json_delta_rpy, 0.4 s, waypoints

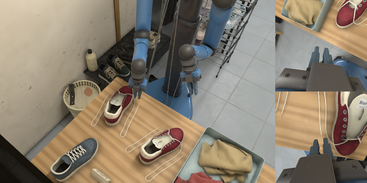R 496 11 922, 11 6 -99, 31 -95 -3, 14. L 371 283 1024, 28 49 -82, 21 -87 -45, 14. Base. Camera 1162 424 2039, -50 -31 -81, -55 84 2

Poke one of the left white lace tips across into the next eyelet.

{"right": {"position": {"x": 3.1, "y": 5.1, "z": -109.9}, "rotation": {"roll": -3.6, "pitch": 6.4, "yaw": -2.3}}, "left": {"position": {"x": -0.2, "y": -0.3, "z": 0.1}}, "base": {"forward": -0.1, "left": 0.0, "turn_left": 0.0}}
